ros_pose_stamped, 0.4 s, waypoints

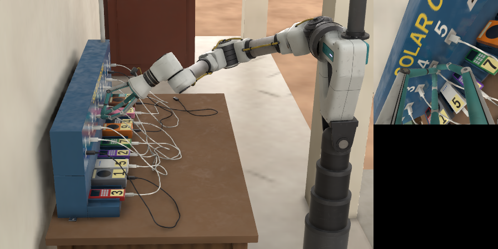R 802 -158 209, 79 -4 -61, -61 3 -79, 4, tips 0 -1 195, 11 3 198, -12 3 199. Base. Camera 664 1859 1052, -7 -91 -40, -100 8 0
pose: {position: {x: 0.8020, y: -0.1584, z: 0.2086}, orientation: {x: -0.620, y: 0.649, z: -0.319, w: 0.305}}
gripper: {position: 0.0039}
thumb: {thumb_x: 0.0000, thumb_y: -0.0012, thumb_z: 0.1947}
index: {index_x: 0.0112, index_y: 0.0027, index_z: 0.1984}
middle: {middle_x: -0.0119, middle_y: 0.0031, middle_z: 0.1986}
base: {forward: 0.0000, left: 0.0000, turn_left: 0.000}

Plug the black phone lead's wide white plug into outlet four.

pose: {position: {x: 0.8094, y: -0.1592, z: 0.2098}, orientation: {x: -0.623, y: 0.653, z: -0.310, w: 0.298}}
gripper: {position: 0.0054}
thumb: {thumb_x: 0.0000, thumb_y: 0.0027, thumb_z: 0.1932}
index: {index_x: -0.0113, index_y: -0.0068, index_z: 0.1894}
middle: {middle_x: 0.0096, middle_y: -0.0069, middle_z: 0.1897}
base: {forward: 0.0001, left: 0.0000, turn_left: 0.000}
